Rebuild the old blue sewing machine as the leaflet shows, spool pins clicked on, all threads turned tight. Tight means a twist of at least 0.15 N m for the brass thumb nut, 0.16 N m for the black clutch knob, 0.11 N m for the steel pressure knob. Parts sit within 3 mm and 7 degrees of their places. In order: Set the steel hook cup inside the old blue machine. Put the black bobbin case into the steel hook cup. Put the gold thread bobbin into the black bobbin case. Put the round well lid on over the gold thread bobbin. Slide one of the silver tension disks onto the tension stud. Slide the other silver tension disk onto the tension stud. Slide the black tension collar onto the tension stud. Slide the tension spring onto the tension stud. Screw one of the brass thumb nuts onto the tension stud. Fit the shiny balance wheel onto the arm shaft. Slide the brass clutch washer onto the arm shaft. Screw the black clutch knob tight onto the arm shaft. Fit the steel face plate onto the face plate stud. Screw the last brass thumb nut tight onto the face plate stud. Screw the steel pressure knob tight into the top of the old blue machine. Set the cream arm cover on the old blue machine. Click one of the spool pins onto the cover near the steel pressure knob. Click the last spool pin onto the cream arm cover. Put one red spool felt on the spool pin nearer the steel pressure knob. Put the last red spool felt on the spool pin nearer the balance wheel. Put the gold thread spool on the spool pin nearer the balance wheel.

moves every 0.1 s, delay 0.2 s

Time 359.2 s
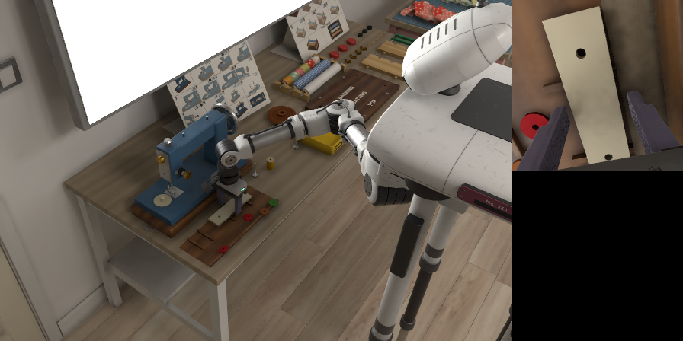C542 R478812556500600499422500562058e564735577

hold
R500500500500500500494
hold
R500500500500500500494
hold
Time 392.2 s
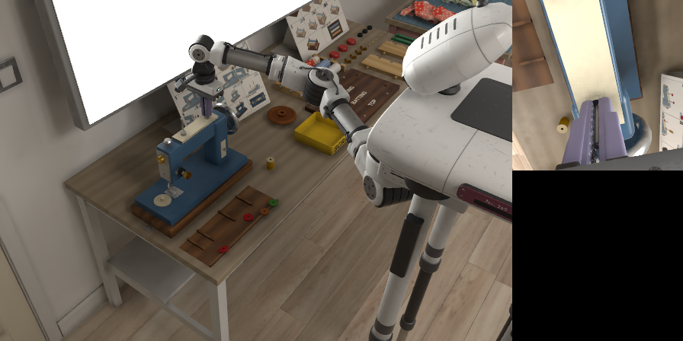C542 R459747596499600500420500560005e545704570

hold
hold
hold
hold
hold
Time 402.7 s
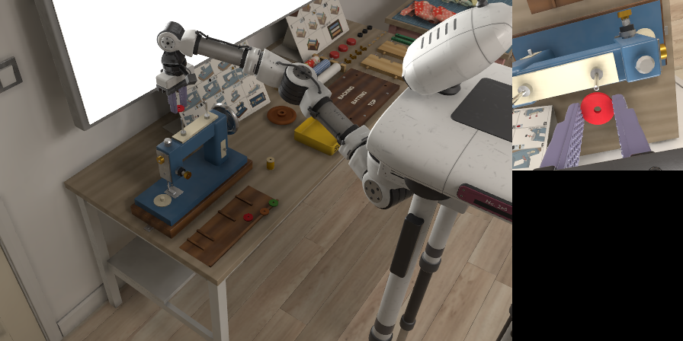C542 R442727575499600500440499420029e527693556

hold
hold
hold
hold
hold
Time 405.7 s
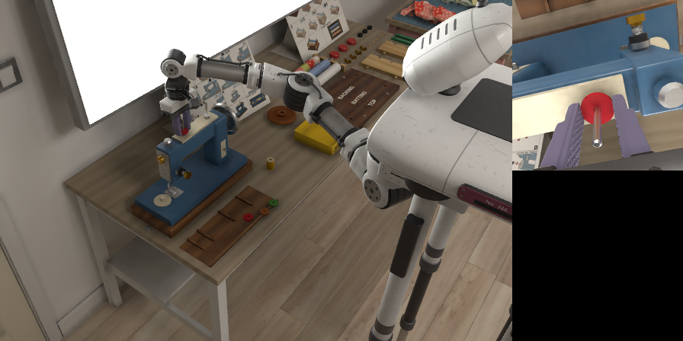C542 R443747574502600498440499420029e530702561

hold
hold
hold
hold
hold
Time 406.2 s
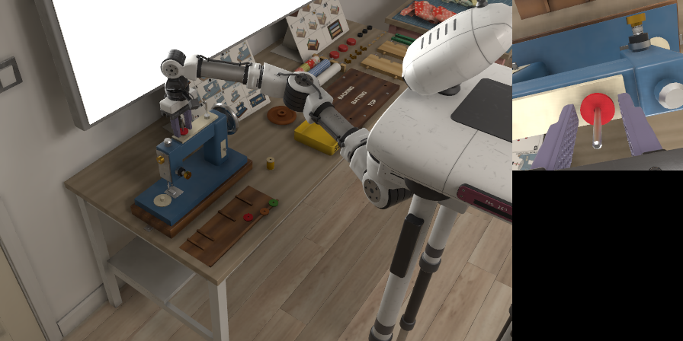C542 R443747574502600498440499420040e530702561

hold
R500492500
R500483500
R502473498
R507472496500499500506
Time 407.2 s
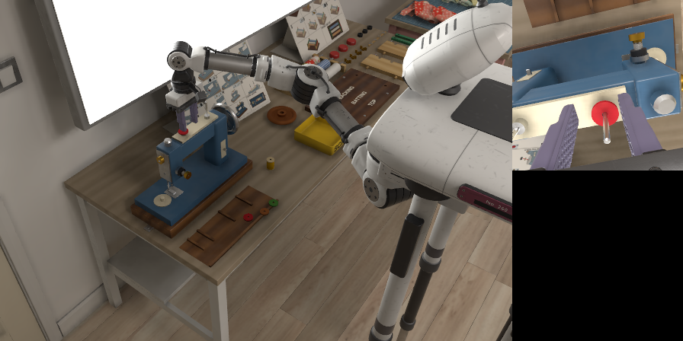C542 R450741570502600498442500418040e538699565

R530540483499495501500e532519516
R530540483499495501500e529518513
R529539484500495500500e526516510
R529539484500494500500
R529539484500494500500
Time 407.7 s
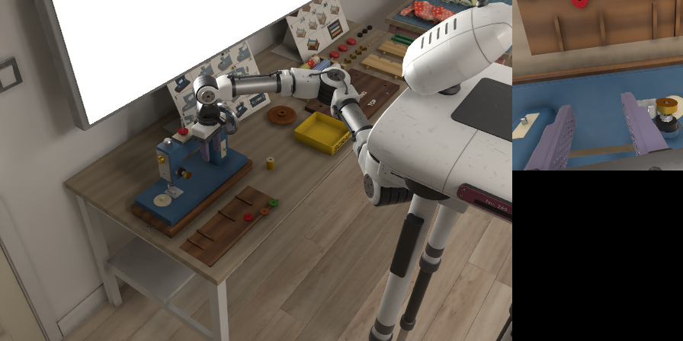C542 R467762561501600499449499414046e556708575

R530539484500495500500
R530539484500496501500e524518505
R529539484500496501500e523517504
R528539484500496500500e519515503
R522536487500497500500
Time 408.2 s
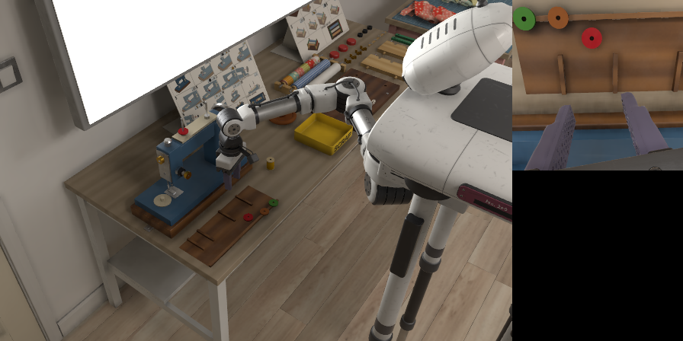C542 R482784553500600500458500409046e569718579

R515529492500498500500
R508517496
hold
hold
hold
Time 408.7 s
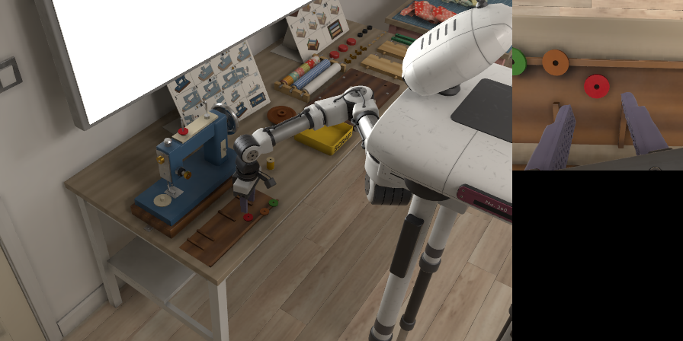C542 R493800547499600500462500407046e576725579

hold
hold
hold
R500499500
hold
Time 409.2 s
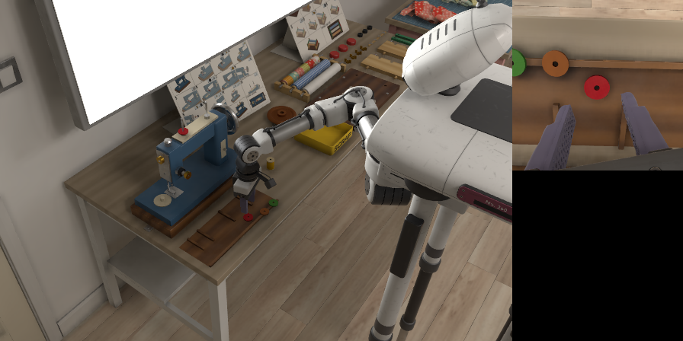C542 R493801547500600500462500407046e576725579

hold
hold
hold
hold
hold
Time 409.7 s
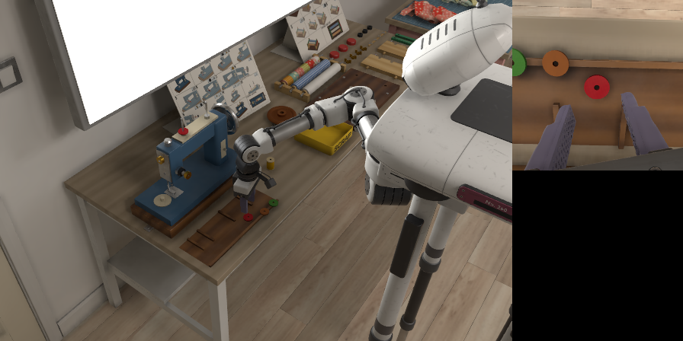C542 R493800547500600500462500407046e576725579

R500502500500499500500
R500513501500496500500
R500524501500494500500
R500527500500494501500e498510499
R500523499500496501500e498508499
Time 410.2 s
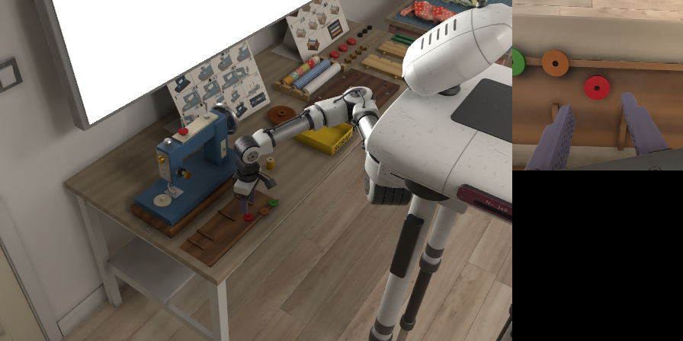C542 R493802547500600500465500406046e576726579

R500518500
R500513500
R500506500
hold
R500501500
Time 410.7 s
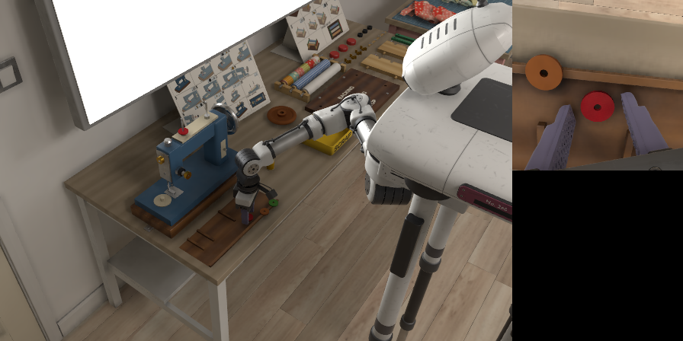C542 R493814547499600500470499405046e575731579

R500501500500500500497
hold
hold
hold
R500500500500500500497
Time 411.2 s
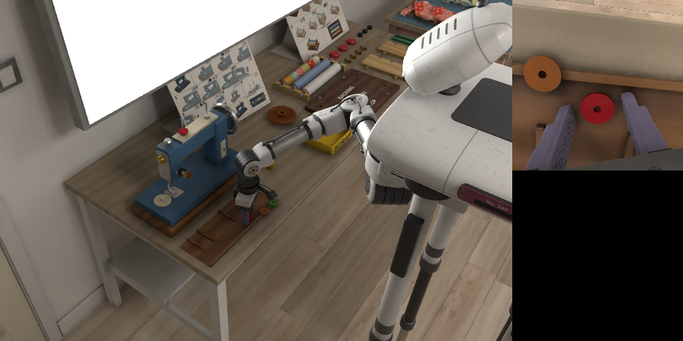C542 R493814547499600500470500405046e575732579

hold
R500500499500500500497
hold
R500500500500500500497
hold
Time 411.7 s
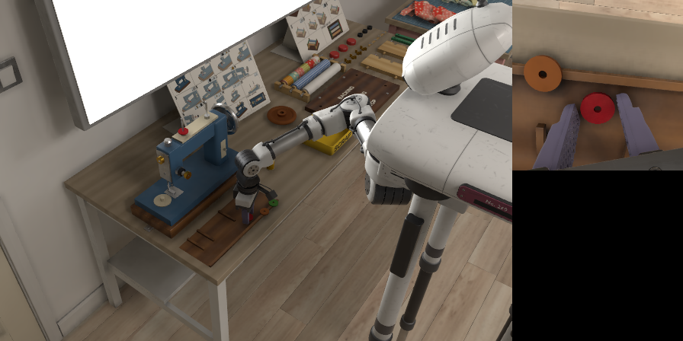C542 R493814547499600500470500405038e575732579

R500500500500500500497
hold
R500500500500500500497
hold
R500500500500500500497
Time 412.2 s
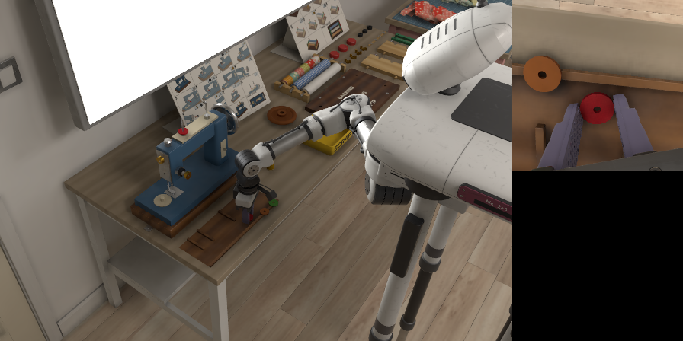C542 R493814547499600500470500405032e575732579

hold
hold
hold
hold
R500492500
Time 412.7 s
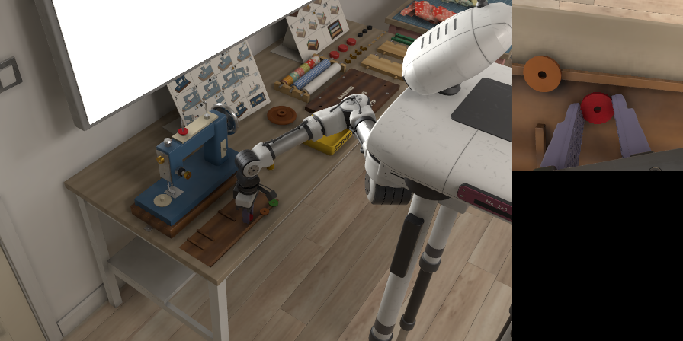C542 R493814547499600500470500405029e575732579

R499482501
R497470505500501500500
R495460509500502500500
R492453512500503500500
R490450516500504500500
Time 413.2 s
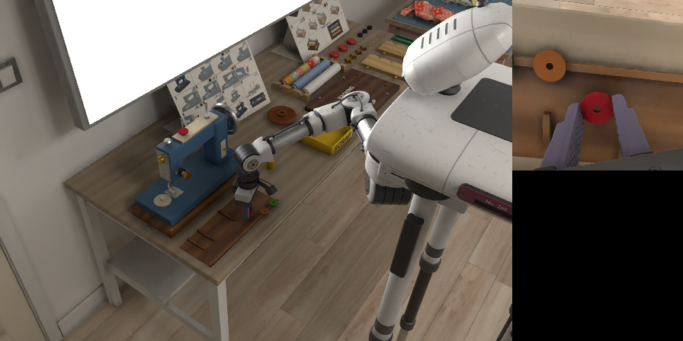C542 R492807548499600500470500405029e576728579

R489450518500505499500
R488451519499505499500e496471499
R487452521500505500500e495470498
R486452523500505500500e493474497
R486454524500506500500e490477496
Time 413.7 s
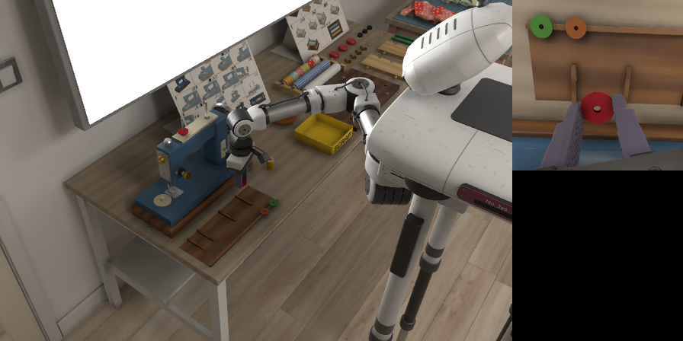C542 R487780556499600500463499407029e575716579

R486455525500506500500e490480496
R485455526500506500500e487480495
R485455527500506500500e484480494
R484456528501506500500e482481493
R483457529501505500500e479480491
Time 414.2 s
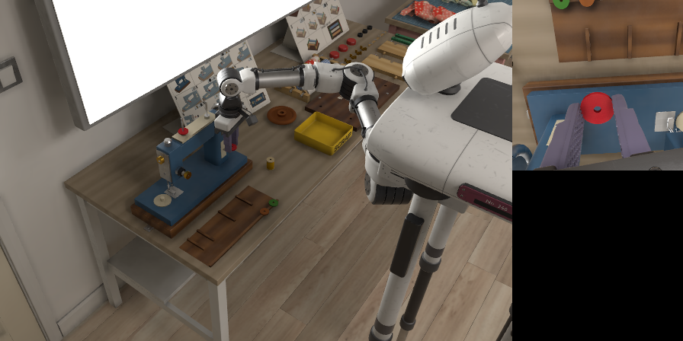C542 R479755569499600499453499412029e570703577

R482459529500505500500e476480489
R480461530500505500500
R475466532501505500500
R471473533501504500500
R474489528501503500500
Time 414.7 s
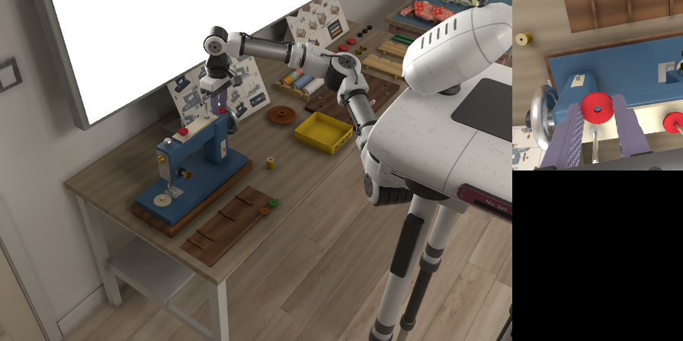C542 R470732585499600499445499417029e558693572

R479503520501502500500
R488507512
hold
hold
hold
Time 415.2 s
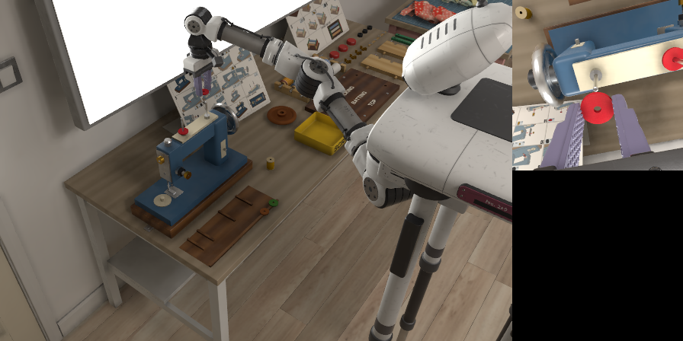C542 R458726597499600499441499420029e538693564

R502511498
R505520496e515506510
R504520497e512507509
R502513499e506505505
R500509500e502503502
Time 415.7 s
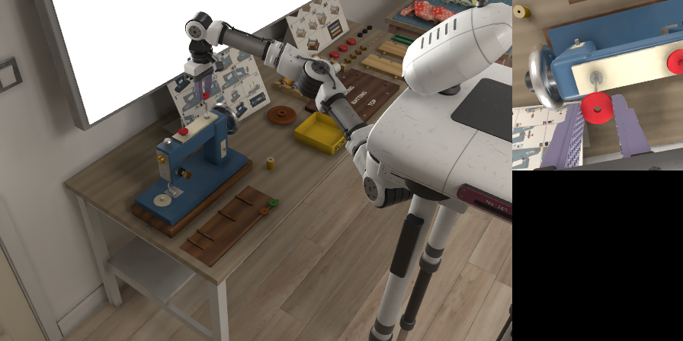C542 R459731596499600500441500420029e542695566

R500506500
R500503500
hold
hold
hold
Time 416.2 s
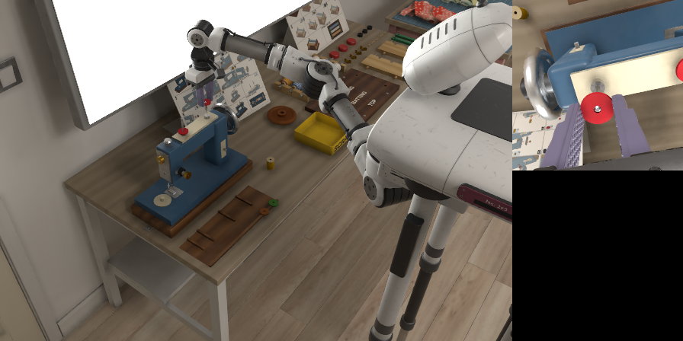C542 R459735596499600500441499420029e543696567

R500509500
R500519500
R500524500
R500522500
R500517500
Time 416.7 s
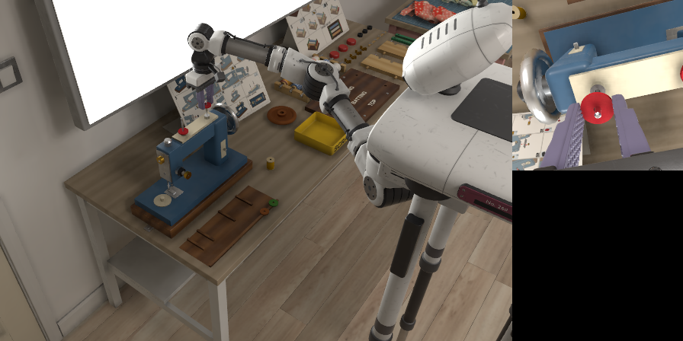C542 R459739596499600500440499420029e544698568

R500512500
R500506500
R500502500
hold
hold
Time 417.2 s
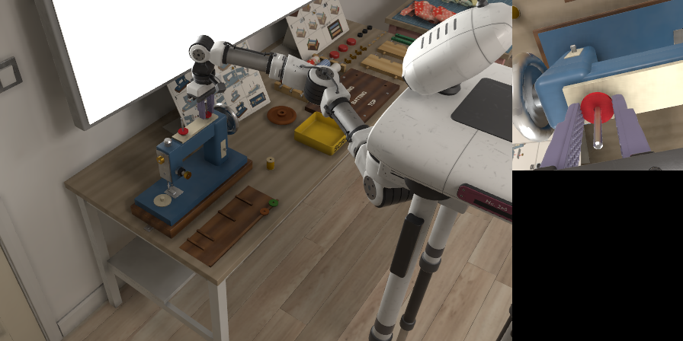C542 R459747596499600500440499420029e545703570

hold
hold
hold
hold
hold
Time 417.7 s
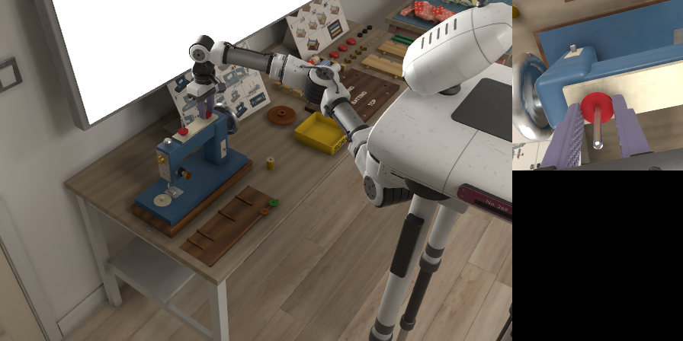C542 R459747596499600500440499420029e545703570

R500501500500500500511
hold
hold
hold
hold
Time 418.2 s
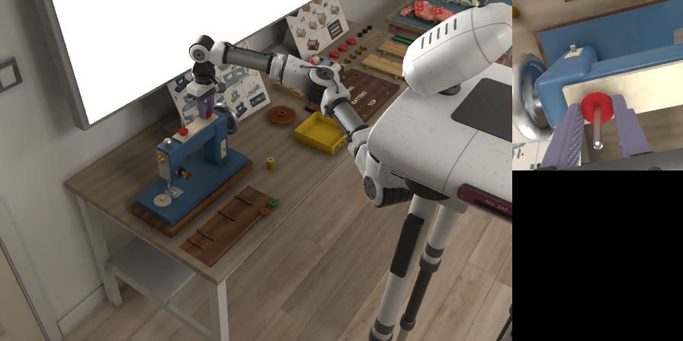C542 R459747596499600500440499420029e545703570

hold
hold
hold
R500499500
R500492500
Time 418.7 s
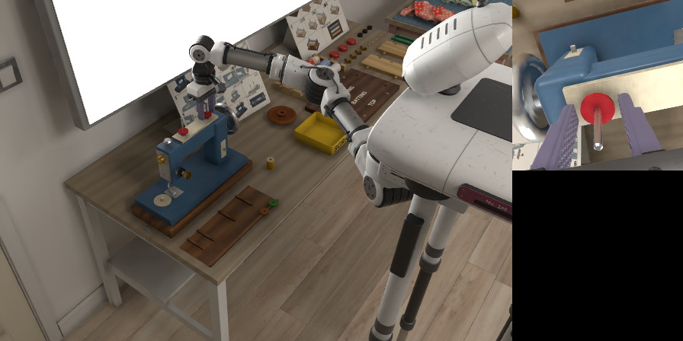C542 R459747596499600500440499420040e546703570

R500483500e497490497
R503473499e500484496
R509470498500500500503e506483498
R524488495e527493509
R537513491e546502517
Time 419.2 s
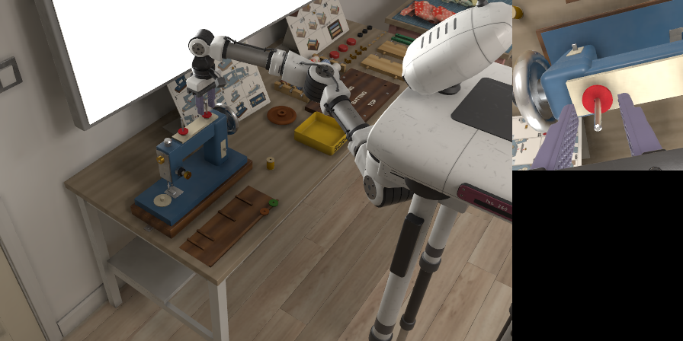C542 R460741596499600500441499420040e545699569

R543528491
R542531490
R541533491
R540535494e543515508
R538537498e540514505
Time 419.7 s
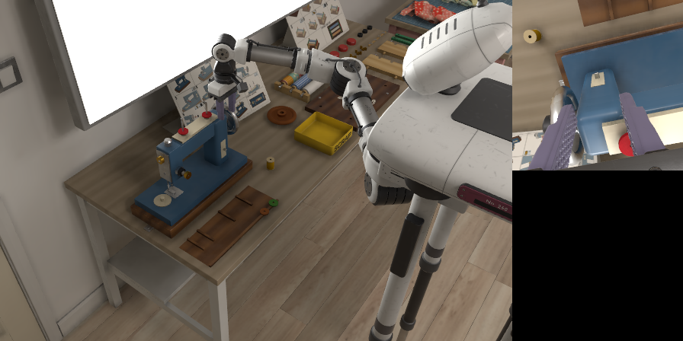C542 R477746592499600501440500420043e567700576

R536537502e536516503
R533539507e531520502
R530540512e526521501
R526541519e521520500
R522541524e517520499
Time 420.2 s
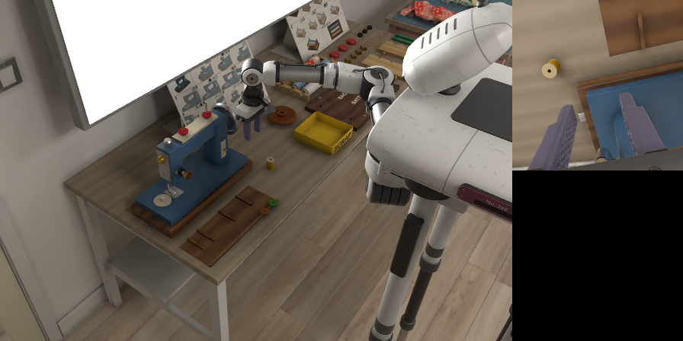C542 R497766592499600500440500420043e588709579

R519541526e510522500
R517539526e507521500
R513536521e505518499
R510532515e501516500
R505517508501501500500
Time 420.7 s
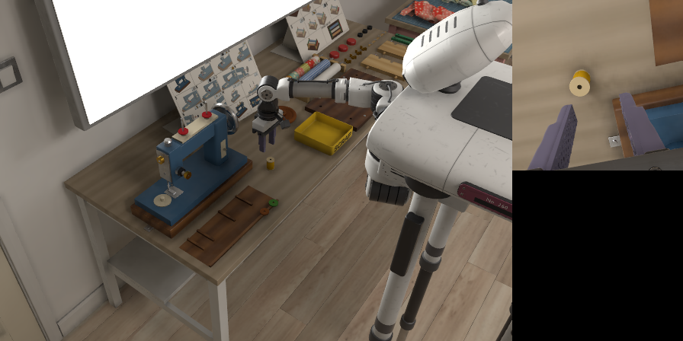C542 R509787604499600500440499420043e596720578

R502505503
hold
hold
R499513500
R500524500
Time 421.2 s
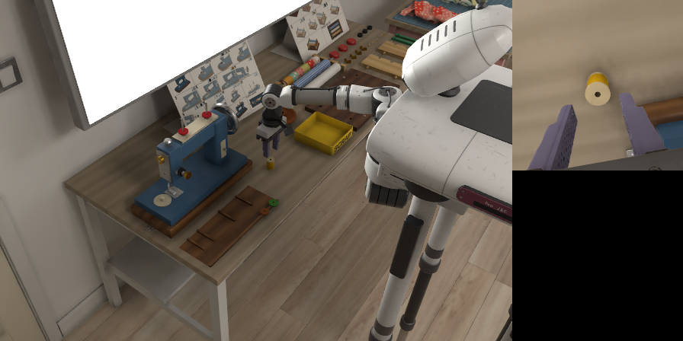C542 R512796609499600501440500420043e597724578

R500527500
R500523500
R500518500
R500514500e498503500
R500507500e499501500
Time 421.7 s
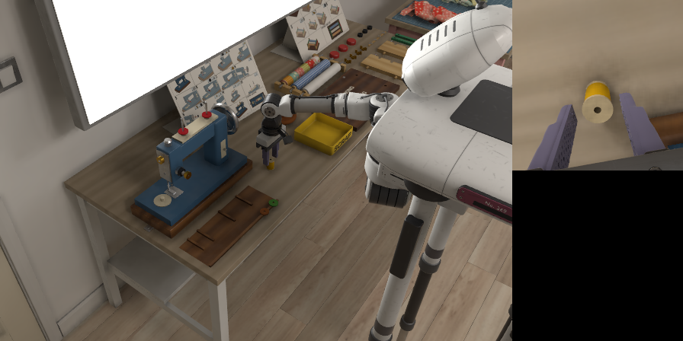C542 R511806609499600501440500420043e596730578

Re500499500
hold
R500500499499500500496
hold
hold
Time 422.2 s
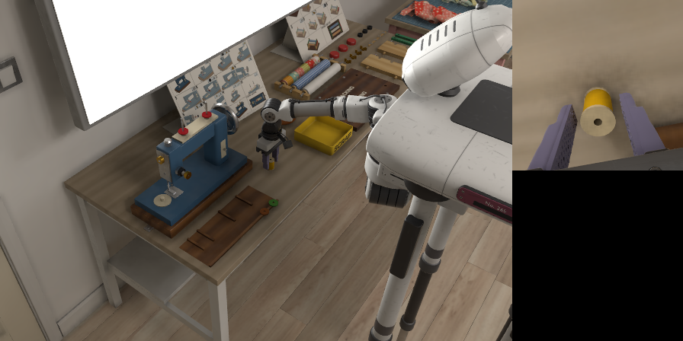C542 R511810609499600501439500420043e595731578

hold
R500500500501500500496
hold
R500500500500500500496
hold
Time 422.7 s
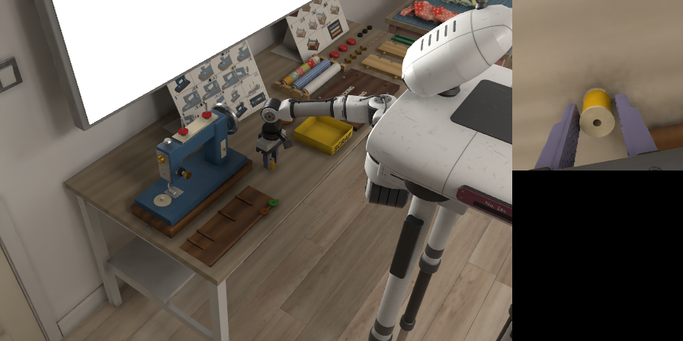C542 R511810609499600500439500420036e595731578

R500500500500500500496
hold
R500500500500500500496
hold
hold
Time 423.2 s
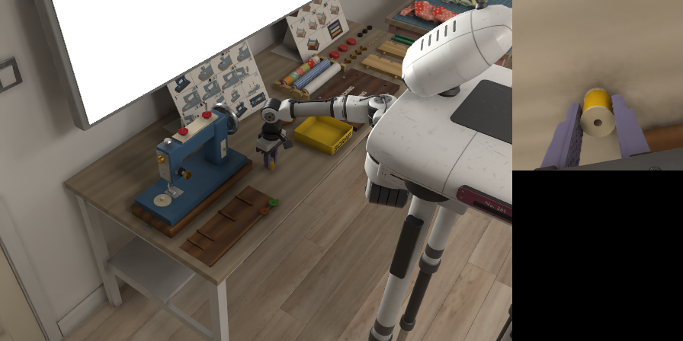C542 R511810609499600500440500420028e595731578

hold
R500492500
R500483501
R501470503
R501460504
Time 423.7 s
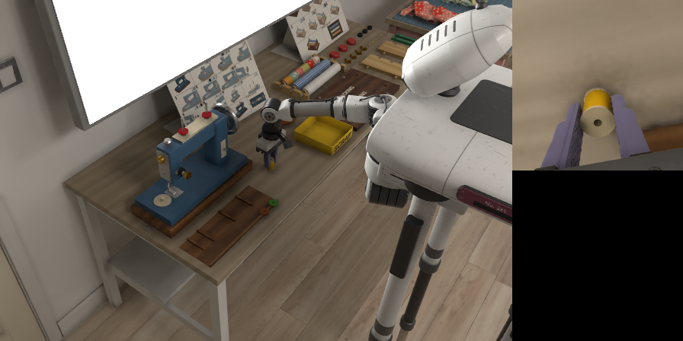C542 R511809609499600500440500420028e595731578

R498453503e500475501
R494451501
R487451497
R481453492e484474501
R477454488
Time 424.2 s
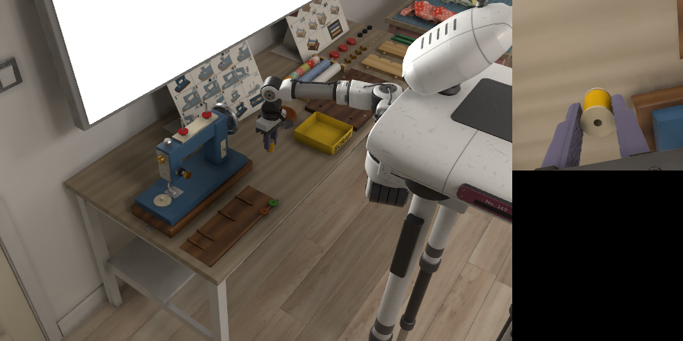C542 R510787610499600501440500420028e596720578

R476454487
R475456487500504500500
R474457487499509500500e474477498
R473457487500512500500e473475496
R472457487500513500500e472475494
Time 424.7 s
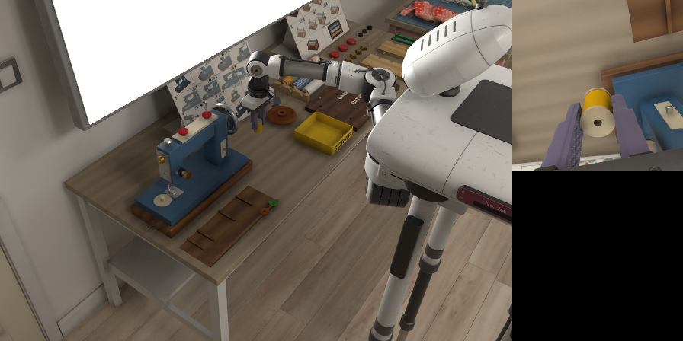C542 R499762604499600500438500422028e586708578

R470458489500513500500
R468459491500514500500
R465462493500515500500
R462465496500514500500
R459470502500513500500e449486481
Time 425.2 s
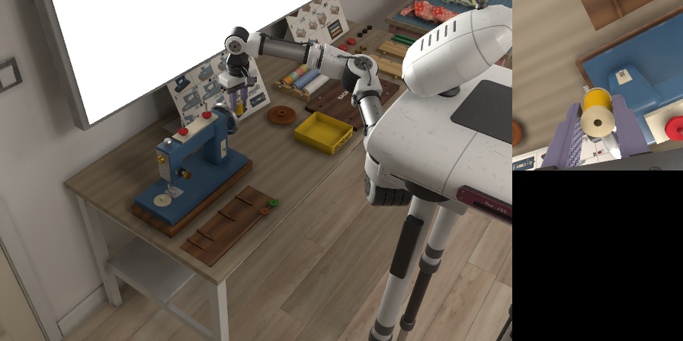C542 R483739597499600500421499439028e570696575

R457476506500512500500e445490476
R462487506501509500500
R471498505501506500500
R485503504
hold
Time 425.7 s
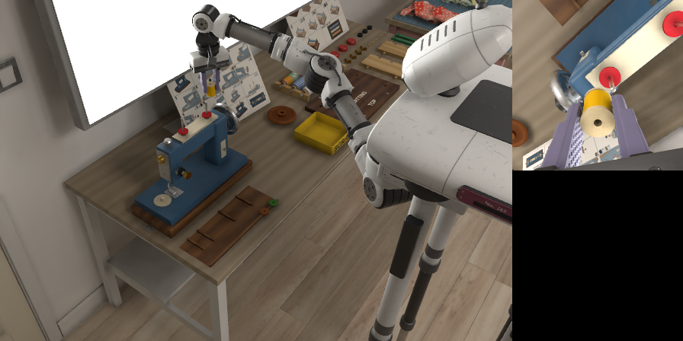C542 R462725598500600499409499458028e543691565

hold
hold
R500500500
hold
hold
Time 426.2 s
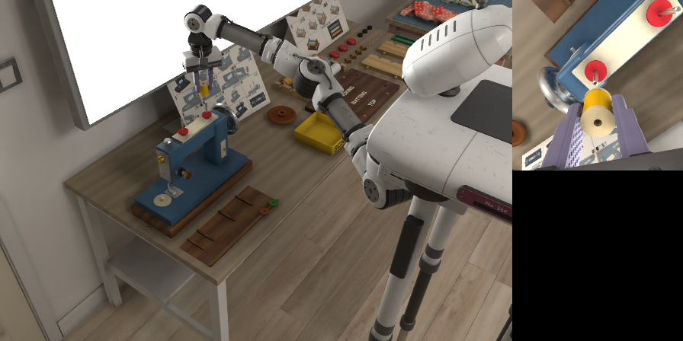C542 R458725599499600500408499461028e537692562

hold
hold
hold
hold
hold
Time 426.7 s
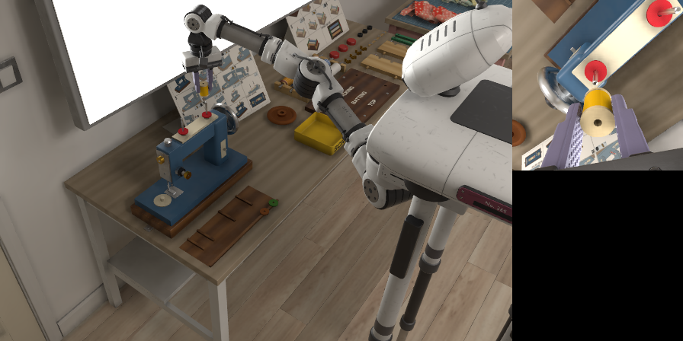C542 R458725599499600500408499460028e537692562

hold
hold
hold
hold
hold
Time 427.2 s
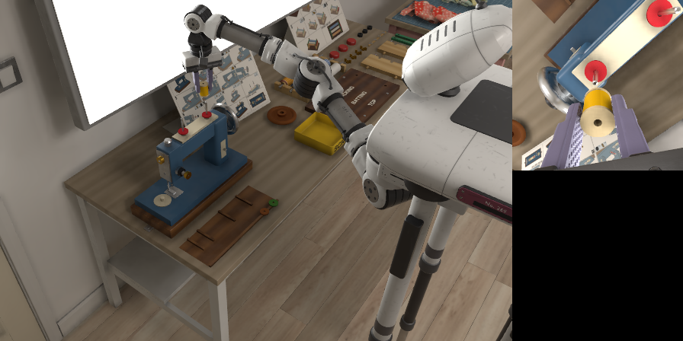C542 R458725599499600500408499460028e537692562

R502505494
R504510489500500501500
R504511492
R502509498
R500507500
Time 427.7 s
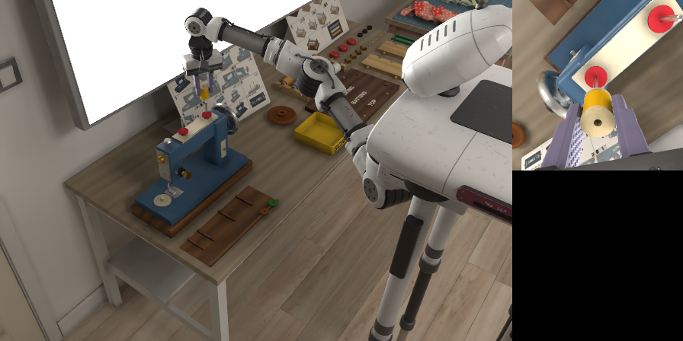C542 R459727596499600500408499460028e541692564

R500505500
hold
R500501500
hold
hold
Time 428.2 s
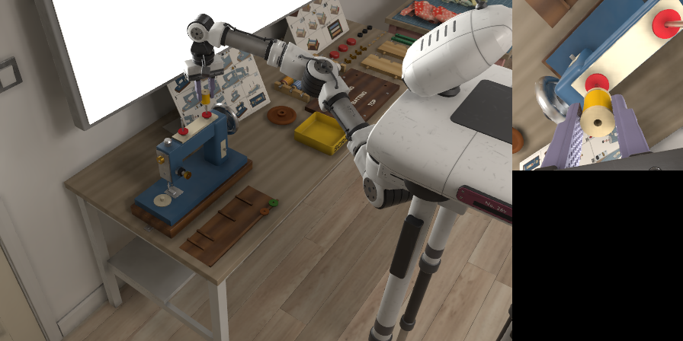C542 R459731596499600500408499461028e543694566

hold
R500509500
R500518500
R500522500e505507505
R500520500
